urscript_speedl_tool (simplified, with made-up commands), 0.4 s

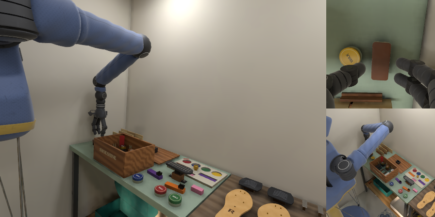R -422 336 1176, 0 100 0, -73 0 68, 52, tips 0 -38 177, 15 36 178, -15 36 178. Base. Camera 421, 1 11 99, 100 -7 0

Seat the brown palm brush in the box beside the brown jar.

speedl(in_tool([-0.002, -0.001, 0.056, 0.00, 0.00, 0.00]), a=5)
rq_move(168)
set_thumb([0.000, 0.000, 0.000])
set_index([0.000, 0.000, 0.000])
set_middle([0.000, 0.000, 0.000])
set_base([0.000, 0.000, 0.000])
